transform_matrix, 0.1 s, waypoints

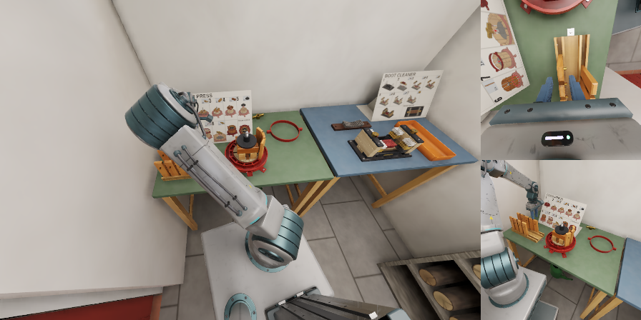R 585 158 181, 0 1 -100, -98 20 0, 32. Base. Camera -6 127 763, 57 -19 -80, -32 -95 0
matrix: -0.198 -0.980 0.004 0.585 -0.980 0.198 0.007 0.158 -0.008 -0.002 -1.000 0.181; gripper: 0.032
base: 0.000 0.000 0.000

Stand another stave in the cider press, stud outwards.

matrix: -0.193 -0.981 0.002 0.583 -0.981 0.193 0.006 0.153 -0.006 0.000 -1.000 0.166
base: 0.000 0.000 0.001
